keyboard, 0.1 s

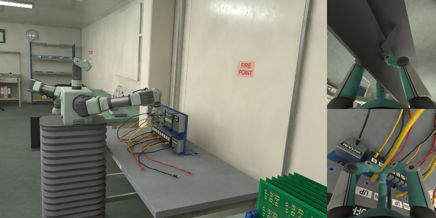R 1 470 1894, 18 98 11, -50 0 87, 3, tips 0 -11 132, 8 6 131, -5 6 133. L -913 599 2350, -12 97 22, 43 25 -87, 0, tips 0 7 147, 5 -6 146, -4 -6 145. Base. Camera 650, 1 18 98, 100 -6 0

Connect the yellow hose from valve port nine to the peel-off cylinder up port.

R> d3 r1 w1 e2 x3 L> z58
